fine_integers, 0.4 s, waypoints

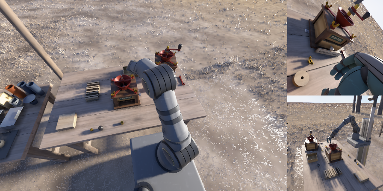R 548 13 941, -2 -3 -100, 49 -87 2, 30, tips 13 18 104, 18 60 105, 3 61 105. Base. Head -11 54. Camera 8 145 1525, 57 -12 -81, -20 -98 0
54753,1299,94114,30163,7857,-396,3018,1280,1778,10434,1759,6049,10546,299,6065,10543,0,0,0,-2002,9482

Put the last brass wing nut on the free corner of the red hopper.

55027,1242,93964,30176,7857,-424,3006,1284,1741,10440,1751,6010,10562,302,6085,10549,8048,-1154,-5,-2001,9451
